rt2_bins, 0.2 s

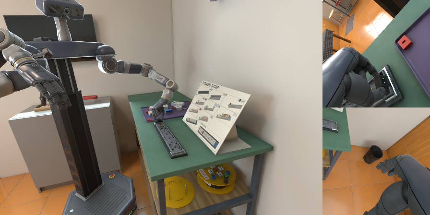R 321 -261 313, 0 0 -100, 98 17 0, 96, tips 15 -12 123, 21 106 124, 4 106 125, -13 107 122, -28 104 102. L 386 291 40, 16 -15 -98, 69 72 0, 9, tips 14 -30 124, 15 -63 125, 6 -45 63, -10 -43 56, -22 -42 51. Base. Camera 911 -516 454, -50 80 -33, 86 51 -6

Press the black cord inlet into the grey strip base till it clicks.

0 128 128 128 128 128 128 0 128 128 128 128 128 128 128 128 128 128 128 128 128 128 128 128 128 127 128 128 128 255 128 128 128 128 128 128 128 128 128 128 128 128 128 128 128 128 128 128
